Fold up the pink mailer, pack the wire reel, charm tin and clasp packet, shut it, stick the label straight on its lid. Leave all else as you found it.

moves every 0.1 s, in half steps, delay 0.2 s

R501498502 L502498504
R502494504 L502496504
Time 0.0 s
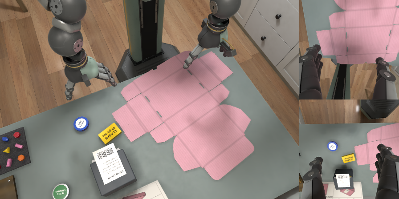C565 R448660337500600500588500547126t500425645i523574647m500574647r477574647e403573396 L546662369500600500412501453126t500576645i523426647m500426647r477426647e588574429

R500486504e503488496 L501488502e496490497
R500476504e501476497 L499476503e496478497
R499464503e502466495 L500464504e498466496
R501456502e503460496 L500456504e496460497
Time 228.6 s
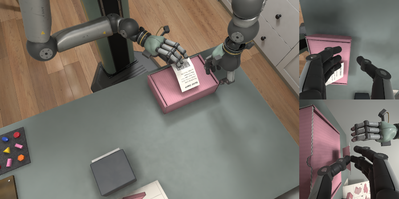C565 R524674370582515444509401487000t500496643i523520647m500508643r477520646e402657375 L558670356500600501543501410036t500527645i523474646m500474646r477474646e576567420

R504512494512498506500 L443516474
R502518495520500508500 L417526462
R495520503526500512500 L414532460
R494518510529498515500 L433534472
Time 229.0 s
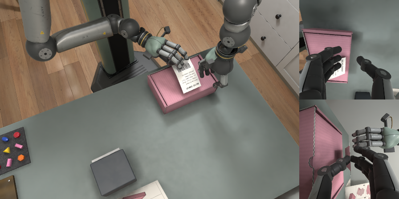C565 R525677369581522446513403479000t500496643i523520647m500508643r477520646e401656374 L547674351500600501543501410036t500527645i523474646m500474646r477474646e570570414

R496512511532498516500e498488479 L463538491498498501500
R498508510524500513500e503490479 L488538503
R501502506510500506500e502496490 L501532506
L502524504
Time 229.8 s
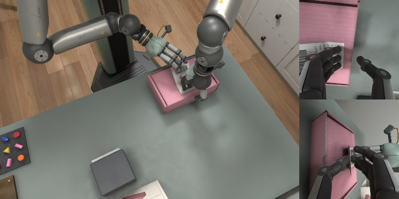C565 R524681371578543454523412458000t500495643i523520647m500508643r477520646e401654371 L538686347500600501544501410036t500527645i523474646m500474646r477474646e563579408

hold
R499498503 Lr500499501
hold
hold
Rt500501500i500511500m500508499r500511500 Lm500500501r500499501
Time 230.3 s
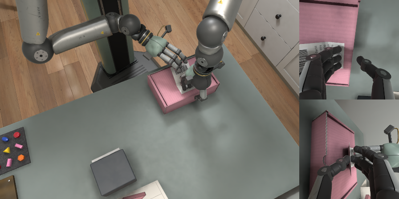C565 R524681371578543454523412458000t500495643i523520647m500508643r477520646e401654371 L538686347499600501544501410036t500527645i523474646m500474646r477474646e562579407

Rt500501500 Li500500502
Rt500499500m500508498
Rt500500499m500508499r500504500
Rt500500499m500511500 Lm500499501
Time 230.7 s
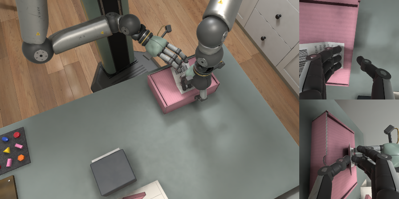C565 R524680371578543454523412458002t500495643i523529647m500515642r477529647e401654371 L538686347500600501544501410036t500527645i523474646m500474646r477474647e562579407

Rm500513501
Rt500501500m500511502 Lr500498501
hold
hold
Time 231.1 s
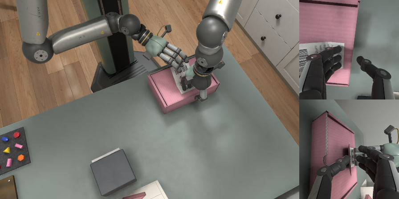C565 R524680371578543454523412458016t500494643i523531647m500528643r477531647e401654371 L538685347500600501544501410036t500527645i523474647m500474647r477474647e562579407

R490494512m500501500
R481490520
R475488526 Li500501501
R469486528 L500514504
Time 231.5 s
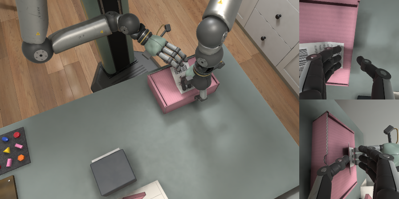C565 R522680373578543454524412458021t500492645i523531647m500531643r477531647e400655372 L538685347499600502544502410037t500527645i523473647m500473647r477473647e562579407

R459486516492500497500
R446486499484500494500 Lr500499500
R432486479474498493500e439468480
R424486461469498491500e432454471
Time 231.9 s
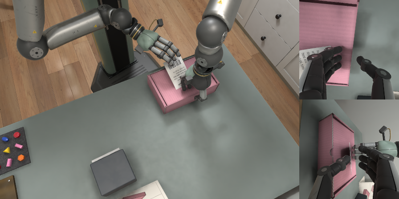C565 R513677376579538452522409464018t500495643i523531647m500531643r477531647e392654375 L538686347500600501544501410035t500527645i523475647m500475647r477474647e562579407

R423484455466500490500e431448473 Li500498501r500498500
R429486459469500491500 Lm500497501
R457492476479498494500 Li500497501
hold
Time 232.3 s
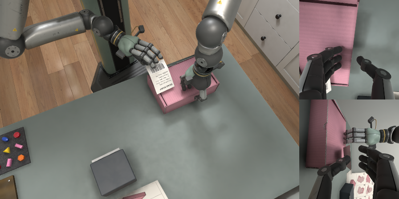C565 R498673368581522446516403484018t500495643i523531647m500531643r477531647e380646370 L538686347500600501544501410035t500527645i523475647m500475647r477474647e562579407

hold
R503500501500502500500 Li500497501
R501500502
Li500497501m500497501
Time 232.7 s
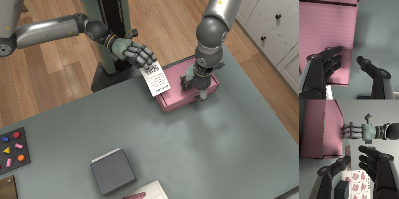C565 R494673365582518446515402490018t500495643i523531647m500531643r477531647e375641368 L538686347500600501544501410035t500527645i523475646m500474646r477473646e562579407

hold
hold
R503498501 Li500496502
R503500501 Lr500500501
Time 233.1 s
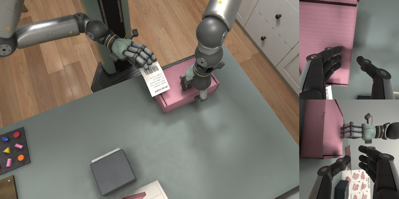C565 R494673365582518445515402490018t500495643i523531647m500531643r477531647e376642368 L538686347500600501544501410036t500527645i523474646m500474646r477473646e562579407

R503500501
hold
hold
L503486507t500503500i500493501m500494501r500497500
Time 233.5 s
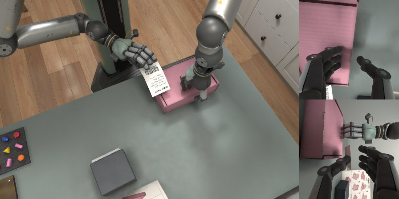C565 R495673365582518445515402490018t500495643i523531647m500531643r477531647e376642368 L538686347500600501544501410036t500527645i523474646m500474646r477473647e562579407

L510462511501502502500t500506500i500488501m500490501r500493500
L538450515506500504500t500507500i500493500m500494500
R505498506 L568456525514500506500i500498499m500498499r500496500
R529498510502500499500 L585462528520500508500
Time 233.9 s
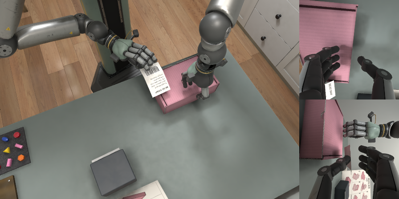C565 R495673365582518445515402490018t500495643i523531647m500531643r477531647e376642368 L542680349498600503544504410048t500532645i523465647m500466647r477468647e565575409

R554498511504502498500 L582468527520500510500
R564498513504504500500 L548482517i500501500
R565496515504504500500 L517494507
R563496516504502498500e564536513
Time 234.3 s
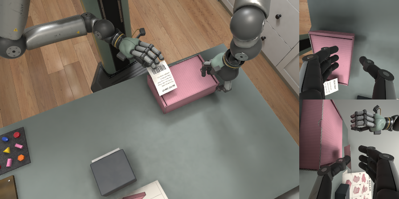C565 R505673367581519444514402487018t500495643i523531647m500531643r477531647e384648371 L557673354492598516543517411050t500534645i523467647m500467647r477467647e567572411

R562496514504502498500 L497498504500500500500
R564498513504502500500
R560498513504502500500
R537498511
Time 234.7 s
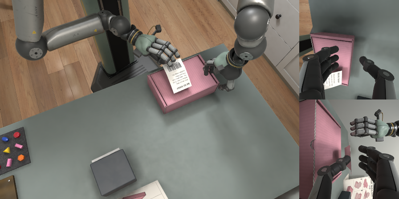C565 R519672370580520443513402484018t500495643i523531647m500531643r477531647e398656376 L557673354492598516543518411050t500534645i523467647m500467647r477467647e567572411

hold
R498498501
hold
hold
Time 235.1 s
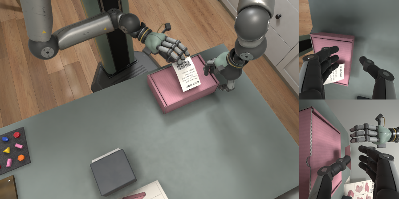C565 R524672371580520443513402483018t500495643i523531647m500531643r477531647e402658378 L557673354492598516543518411050t500534645i523467647m500467647r477467647e567572411

hold
L501500502
R497498504 L501500502
hold
